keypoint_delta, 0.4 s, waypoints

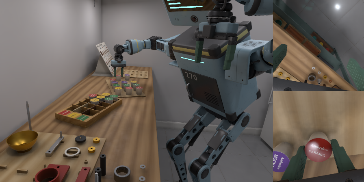R -126 369 1489, 0 100 1, -94 1 -35, 44. L 249 94 620, 0 100 0, 45 0 -89, 110. Base. Camera 421, 2 31 95, 100 -5 0

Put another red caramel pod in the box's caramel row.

R498447486495499497503499501 B500500500
